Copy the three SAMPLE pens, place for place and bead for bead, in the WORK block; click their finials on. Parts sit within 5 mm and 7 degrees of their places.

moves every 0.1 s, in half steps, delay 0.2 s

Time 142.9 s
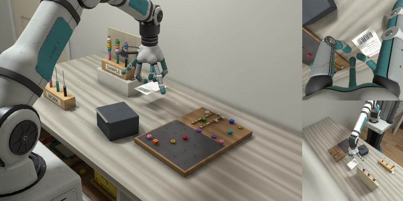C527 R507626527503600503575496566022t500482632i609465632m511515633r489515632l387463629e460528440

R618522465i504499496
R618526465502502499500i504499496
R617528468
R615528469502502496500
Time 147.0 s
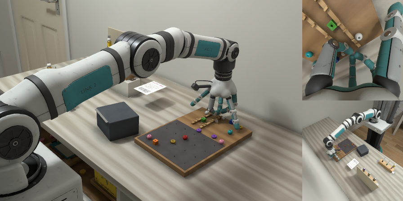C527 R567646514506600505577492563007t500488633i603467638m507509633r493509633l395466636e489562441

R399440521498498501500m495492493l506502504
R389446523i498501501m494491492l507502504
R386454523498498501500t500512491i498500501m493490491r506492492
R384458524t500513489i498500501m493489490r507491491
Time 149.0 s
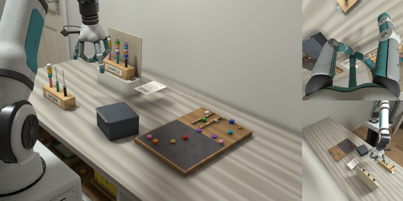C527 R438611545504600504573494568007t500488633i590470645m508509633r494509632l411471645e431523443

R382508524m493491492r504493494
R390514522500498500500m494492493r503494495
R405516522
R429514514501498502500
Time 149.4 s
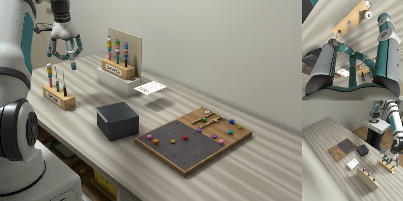C527 R412613551504600503572495569007t500488633i590470645m508509633r494509632l411471645e421530449

R456510507
R480504502
R493500497
hold
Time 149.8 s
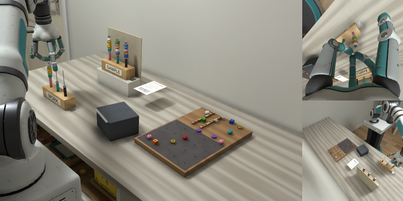C527 R401615554504600503572495570007t500488633i590470645m508509633r494509632l411471645e416535452

R500496497
hold
R500502500
R500504503
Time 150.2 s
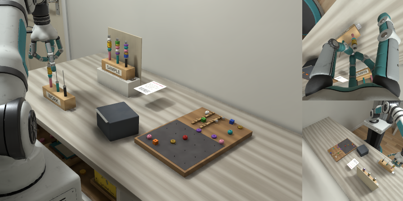C527 R401616554503600504572495570007t500488633i590470645m508509633r494509632l411471645e416535452

R499506506
R500506503
R499508498
R500508497
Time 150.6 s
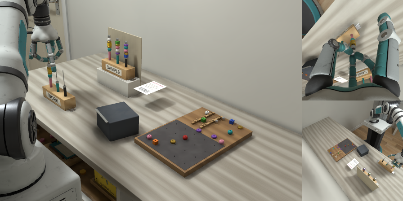C527 R400617556503600503572495570007t500488633i590470645m508509633r494509632l411471645e416537454

R500510497
R500508497
R499510496t500510491m493491492
R499514496t500512490m493490491r503492494
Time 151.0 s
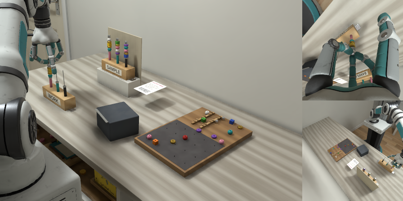C527 R400619556503600504572495570007t500488633i590470645m508509633r494509632l411471645e416537454

R499514496t500513489m492489489r504491493
R500498497
hold
hold
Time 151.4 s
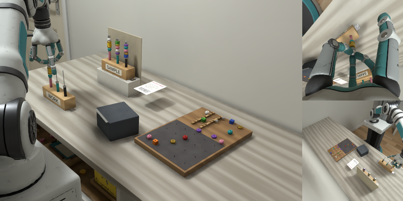C527 R400619556503600504572495570007t500488632i590470645m508509633r494509632l411471645e416538454

hold
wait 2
R500498493500498500500
R499498491500496500500
R497498490500494500500
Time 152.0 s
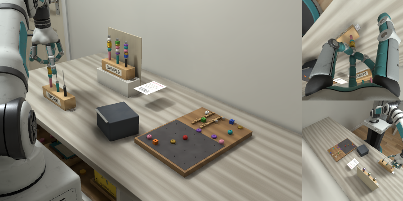C527 R400619555503600503571495570007t500488632i590470645m508509633r494509632l411471645e416537454

R497498490500494500500t500510492m493491492r502493496l501500500
R499498491500494500500r502494496
R499498491m494491492
R498498494500498500500
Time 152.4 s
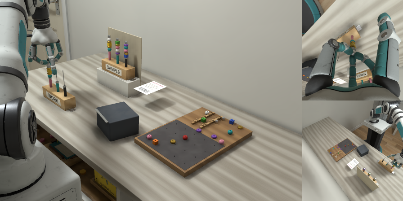C527 R400619554503600503568495573007t500488633i590470645m507509633r494509632l411471645e416536453

hold
hold
hold
Rt500505496m497495496r501497498
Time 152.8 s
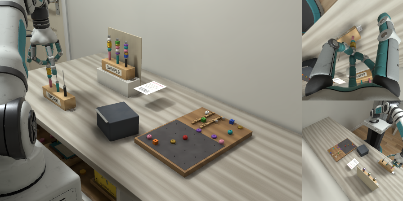C527 R400619554503600503567496574008t500487633i590470645m508509633r493509633l412471645e415536453

Rt500500499m500499500r500499500
Rt500499500m500501500r500501500
Rt500499500m501501500r499501500
Rt500499500m501501500r499502500
Rt500499500m501501500
Rt500495500i501500499m503505500r497505500l498500499
Rt500493500i512496493m504507500r496505500l488496494
Rt500495500i516495490m503505500r497504500l484495491
Rt500498500i516495489m501502500
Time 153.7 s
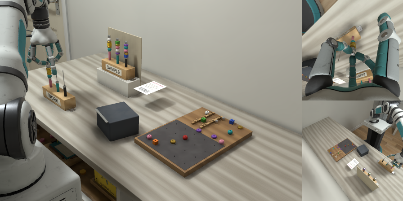C527 R400619554503600503567496574020t500481633i596469642m511515633r490514632l405469642e415536453

Ri511497492l488496491
Rt500501500i508498493l490497492
hold
Ri502499497l495499496
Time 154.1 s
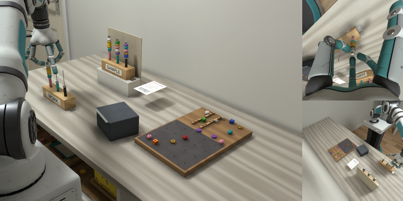C527 R400619554503600503567496574022t500480633i610464632m512516633r489515632l392465633e415536453

Ri504499496
Rt500504500i504498496m498497500r502497500
Rt500505500m497496500r503496500
Rt500505500m497496500
Rt500505500m497496500r503496500
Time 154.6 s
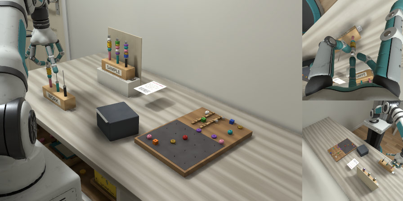C527 R400619554503600503567496574017t500484633i609464632m510514633r490513633l387464629e415536453

Rt500505500m497496500r503496500
Rt500505500m497496500r503496500
Rt500501499m499499499r501499499
Rt500504496i502500499m498497496r502497496l502500502
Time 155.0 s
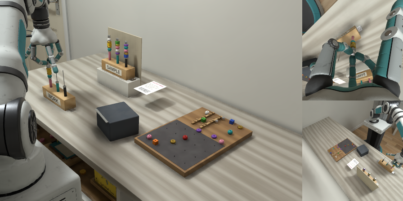C527 R400619554503600503567496574009t500489634i609464632m508510634r493510634l387464629e415536453

Rt500506493i498501502m496495494r504496494l505501505
Rt500507494i495502504r504495495l508502507
Ri494502505l508502506
Ri494502505l507502505
